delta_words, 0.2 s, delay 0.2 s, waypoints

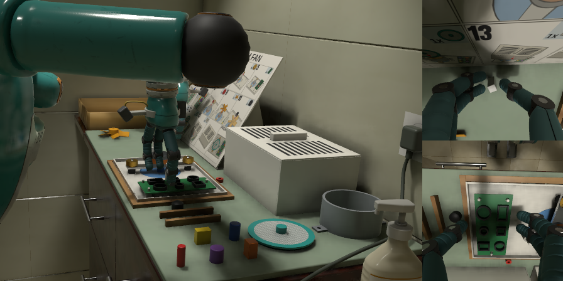R -78 297 901, 3 100 3, -43 -1 90, 76, tips 0 -48 145, 12 45 147, -12 45 147. L -76 318 1291, 0 100 0, 28 0 -96, 20, tips 0 19 145, 12 -18 146, -12 -19 146. Base. Camera 362, 1 25 97, 100 -6 0

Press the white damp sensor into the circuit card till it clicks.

R left 17 up 6 near 16 tipnear 1 ccw 31 tipleft 1 close 1t500501500i500500500m500500500 L up 1 cw 1 open 3t500501500i500499500m500499501 B499500500
